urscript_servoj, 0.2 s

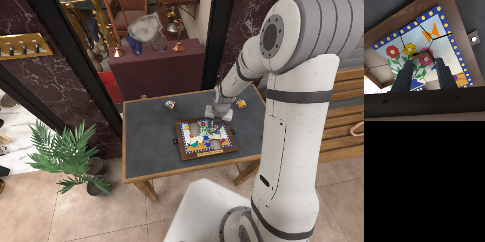R joints -32 33 123 0 24 19, 430 228 61, 0 0 -100, 23 -97 0, 37. Torso joints 501. Base. Head 26 57. Camera -13 181 739, 49 24 -84, 44 -90 0
servoj([-0.5526, 0.5713, 2.1508, -0.0009, 0.4142, 0.3230])
rq_move(170)
set_torso([0.501])
set_base([0.000, 0.000, 0.0000])
set_head([0.4601, 0.9881])

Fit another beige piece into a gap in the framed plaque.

servoj([-0.5501, 0.5765, 2.1507, -0.0007, 0.4090, 0.3196])
rq_move(181)
set_head([0.4571, 0.9885])
